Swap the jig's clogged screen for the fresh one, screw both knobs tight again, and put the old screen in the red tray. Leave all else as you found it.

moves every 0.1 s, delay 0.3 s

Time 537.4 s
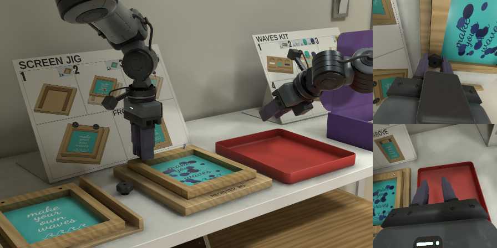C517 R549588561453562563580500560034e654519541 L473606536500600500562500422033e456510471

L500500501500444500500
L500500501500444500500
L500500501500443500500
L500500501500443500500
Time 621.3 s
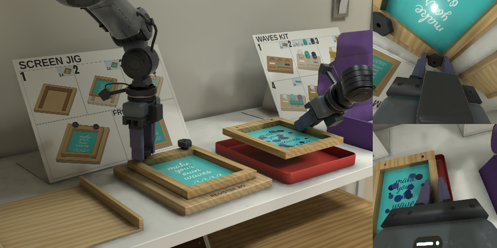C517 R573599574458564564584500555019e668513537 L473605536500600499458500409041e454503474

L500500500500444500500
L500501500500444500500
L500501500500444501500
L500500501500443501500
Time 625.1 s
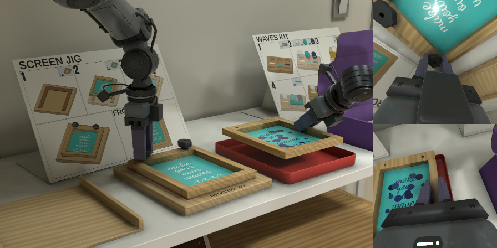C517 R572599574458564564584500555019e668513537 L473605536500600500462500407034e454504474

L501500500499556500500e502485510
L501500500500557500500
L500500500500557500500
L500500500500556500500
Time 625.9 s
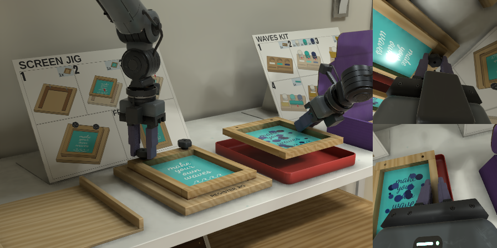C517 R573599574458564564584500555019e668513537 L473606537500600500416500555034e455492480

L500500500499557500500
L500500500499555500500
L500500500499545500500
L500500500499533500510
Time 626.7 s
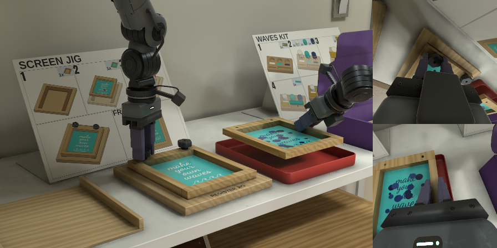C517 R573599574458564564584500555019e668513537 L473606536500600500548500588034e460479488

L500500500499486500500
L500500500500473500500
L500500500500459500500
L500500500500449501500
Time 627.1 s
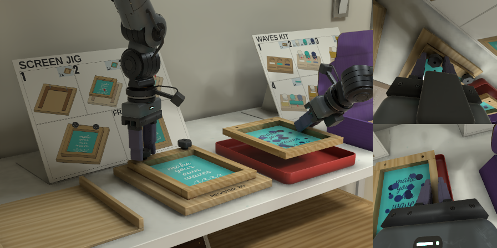C517 R573599574458564564584500555019e668513537 L473606536500600499546501589044e460479489

L500500500500445501500
L500500500500444500500
L499500500500444500500
L500501500500444501500
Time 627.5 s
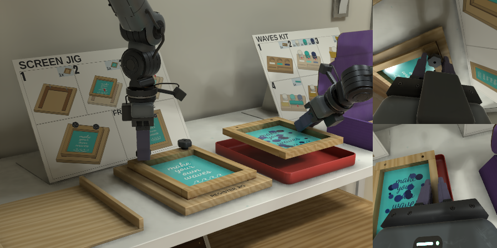C517 R573599574458564564584500555019e668513537 L473606536500600499491501600041e458484486

L500501500500444501500
L501500500501444500500
L500500500501444500500
L500500500500445500500
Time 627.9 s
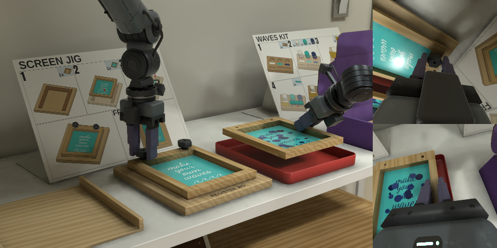C517 R573599574458564564584500555019e668513537 L473606536500600499412500548041e455491481

L500500501500445501500
L500500500500444501500
L500500500500444500500
L500500500500444500500e501510495
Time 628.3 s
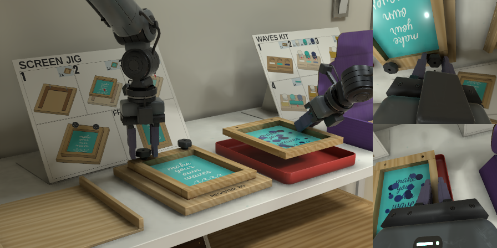C517 R573599574458564564584500555019e668513537 L473606536500600500403500475041e454497477

L500500500500444500500
L500500500500444500500
L500501500500444500500
L500501500500444501500
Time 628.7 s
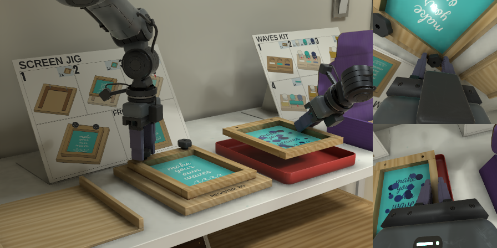C517 R573599574458564564584500555019e668513537 L473605536500600500467500406041e454503474

L500500501500444501500
L501500501500444500500
L500500500500444500500
L500500500500445500500
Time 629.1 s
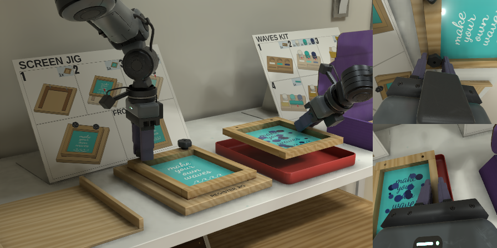C517 R573599574458564564584500555019e668513537 L473606536499600500551500414041e455509471

L500500500500444500500e504508497
L500500500500444501500
L500500500500445501500
L500500500500444500500
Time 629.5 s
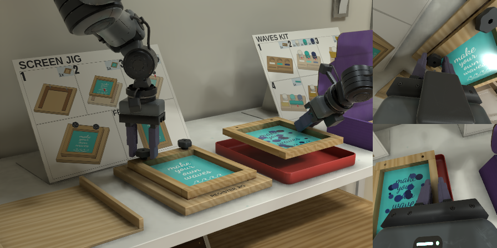C517 R573599574458564564584500555019e668513537 L473606536500600500599500483041e458514469

L500500500500444500500
L501500500500446500500
L501500500501455500500
L500501500500467501460
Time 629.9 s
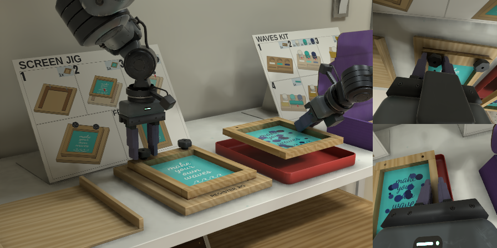C517 R573599574458564564584500555019e668513537 L473605536500600499577501564041e460518468

L499500500500482500500
L500500501500494500500
hold
hold
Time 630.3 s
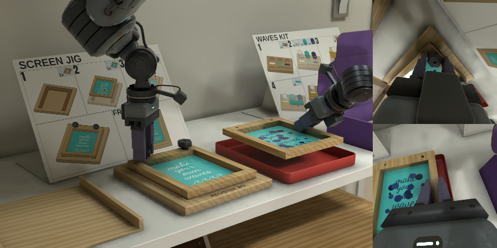C517 R573599574458564564584500555019e668513537 L473606536500600499529501596041e462522467

hold
hold
hold
L500499500500514500500
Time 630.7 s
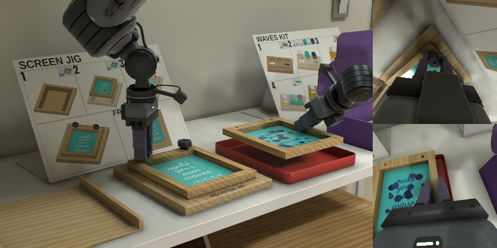C517 R573599574458564564584500555019e668513537 L473606536500600499524501597034e463522467

L500499500500529500500
L500499500500541500500e493490503
L500499500500551499500
L500499500500555499500
L500499500500556500500
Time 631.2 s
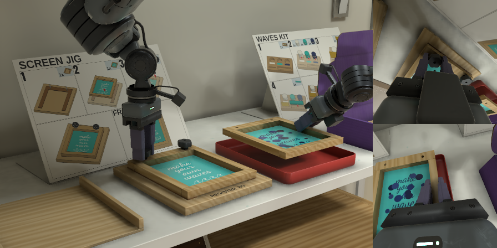C517 R573599574458564564584500555019e668513537 L473606536499600499551501586034e462521467

L500499500500556500500
L500499500500556499500
L500499500500556499500
L500499500500556500500
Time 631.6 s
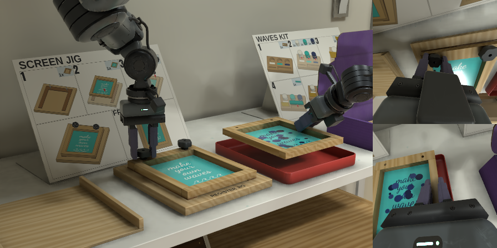C517 R573599574458564564584500555019e668513537 L473606536500600500598501518034e459516468

L501500500500556500500
L501500500499556500500e496486507
L501500500499556500500
L501500500499556499500
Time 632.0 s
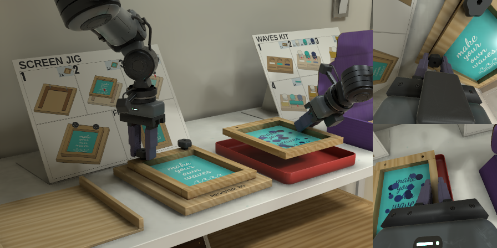C517 R573599574458564564584500555019e668513537 L473606536500600500577500437034e457512470

L501500500499556499500
L501499500499556500500
L501499500499556500500
L501499500499556500500
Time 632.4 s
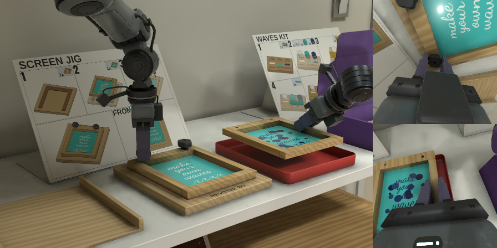C517 R572599574458564564584500555019e668513537 L473606536500600500501500400034e455507472

L501500500499556500500e500484509
L501500500499556500500
L501500500499556500500
L500499500499556500500
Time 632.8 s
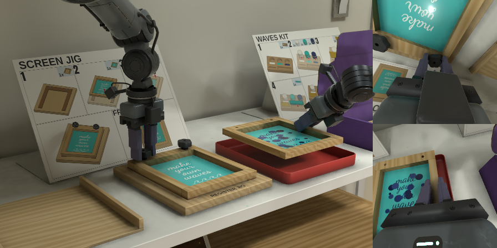C517 R572599574458564564584500555019e668513537 L473606536500600500432500427034e454502475

L500499500499556500500
L500499500500556500500
L500500500500556500500
L500500500500556500500
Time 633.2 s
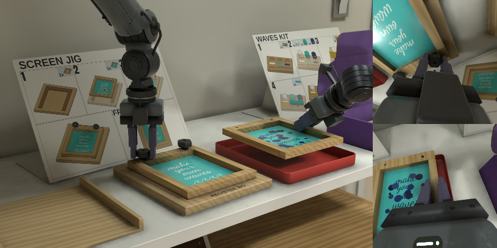C517 R573599574458564564584500555019e668513537 L473606536500600500401500516034e454495479

L500500500500556500500
L500500500500556500500
L500500500499556500500
L500499500499555500500e510484513
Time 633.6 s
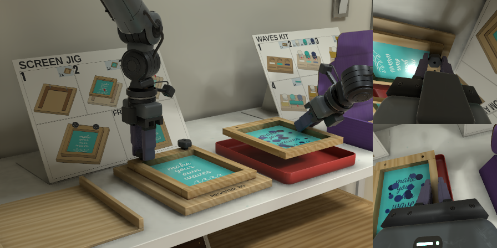C517 R573599574458564564584500555019e668513537 L473606536500600500448500585034e456489482

L500499500500547500500
L500499500500535500500
L500499500500521500500
hold
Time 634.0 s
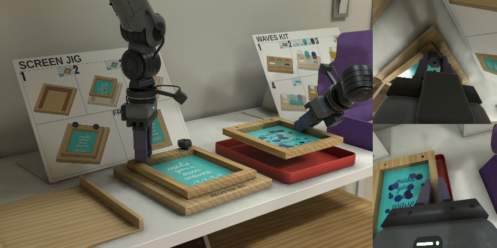C517 R573599574458564564584500555019e668513537 L473606536500600500518500598033e459482487

hold
hold
hold
hold
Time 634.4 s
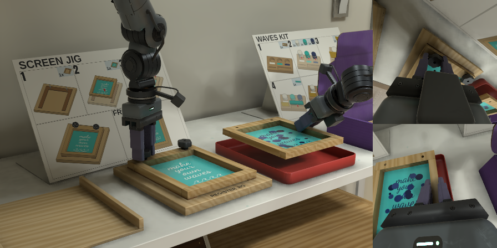C517 R573599574458564564584500555019e668513537 L473606536500600500549500587034e460480488

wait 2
R500508500 L500499500499501500516
R500517500
R500520499
R500519499
R500516500
R500511500 L500497500500500500500
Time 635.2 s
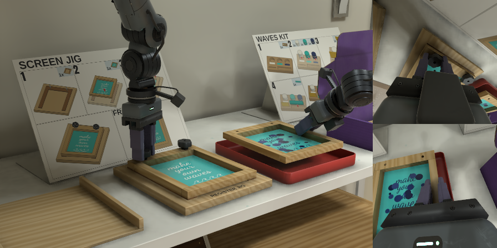C517 R573602574458564564584500555019e667515537 L473606536500600500549501587034e460480489

R501509500 L500489500
R500508499 L500478499
L499468495
R500501500 L499465487
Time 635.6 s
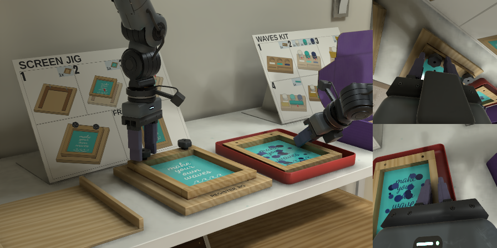C517 R573610574458564564584500555019e664518536 L473605536500600500550501587050e460479489

L499468474
L499474462
L498479456
L498482457e475490466
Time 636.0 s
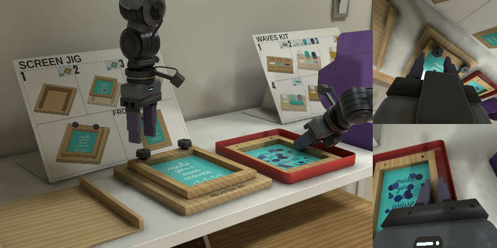C517 R573613574458564564584500555019e663519536 L473593534500600500549500587050e455469485

L499486463e476502465
L499489470e480505468
L500492478e487505477
R500500501500500499512 L500494486e490506482
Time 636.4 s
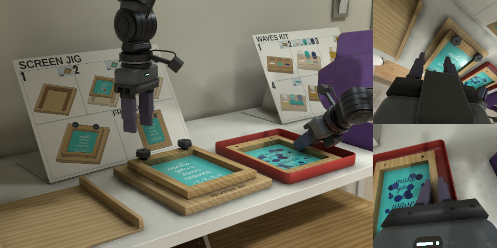C517 R573612574458564564584500555019e663519536 L472582515500600500549500587050e444460471

R500500501 L499498493e495505491
Le499502498
hold
hold
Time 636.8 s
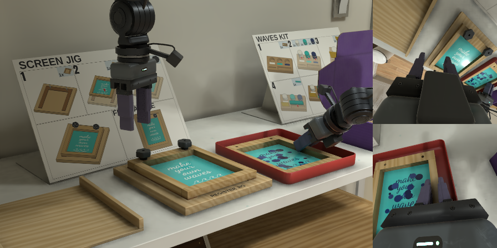C517 R573613574458565564584500555019e663519536 L472578505500600500550500587050e437462459

hold
hold
hold
hold
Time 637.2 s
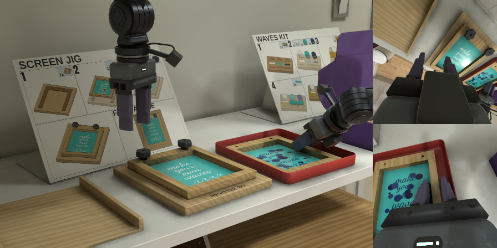C517 R573613574458565564584500555031e663519536 L472578505500600500550501587050e437463459

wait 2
L501500499
hold
L500500500
hold
R500498500
R500489500
R500479500501500500529
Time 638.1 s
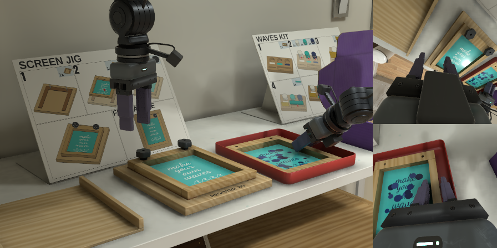C517 R573613574458565564584500555031e663519536 L472578505500600500549501587050e437463459

R502472498
R504468495
R507467490e517480501
R510468484e518481499
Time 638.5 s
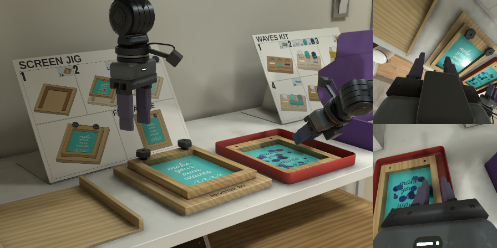C517 R573606574458564564584499555031e665517536 L472578505500600500550500587050e437463459

R511473483
R510478485
R507483489
R505489492
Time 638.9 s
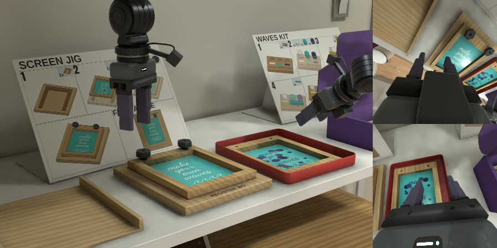C517 R577592568458564564584499555060e672509536 L472578505500600500549500587050e437463459

R503495496
hold
hold
hold
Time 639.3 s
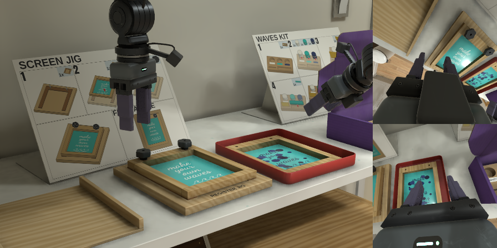C517 R580585564458564564584499555060e677505534 L472578505500600500549500587050e437463459

hold
hold
hold
hold
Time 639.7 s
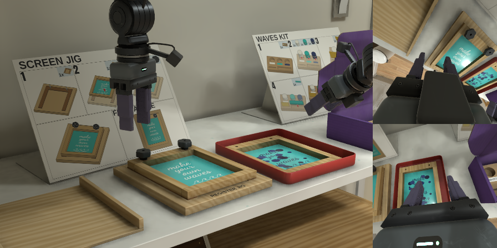C517 R580585564458564564584499555060e678505534 L472578505500600500549501587050e437463459

hold
hold
hold
hold
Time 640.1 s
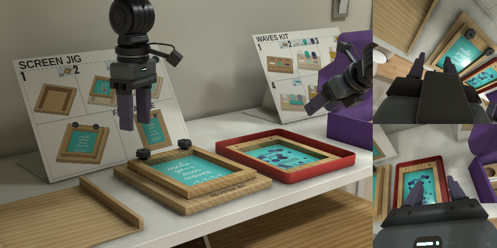C517 R580585564458564564584499555060e677505534 L472578505500600500549501587050e437463459

done
